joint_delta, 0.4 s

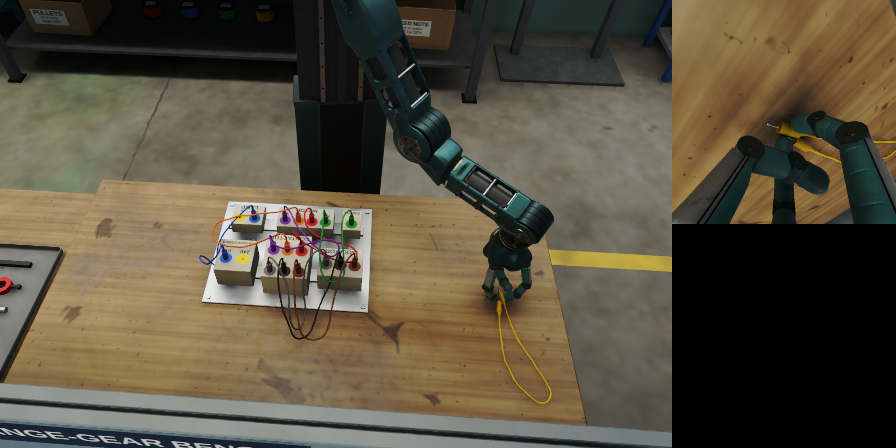R joints -49 27 53 16 -96 45, 375 329 852, 31 2 -95, 95 5 31, 26, tips 0 29 106, 15 9 151, -14 8 151. Torso joints 825. Base. Camera 988 -69 1866, -63 3 -77, 5 100 0

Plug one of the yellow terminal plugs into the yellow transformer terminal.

R493484528503490510501t500500500i501500503m499500502 B500500500
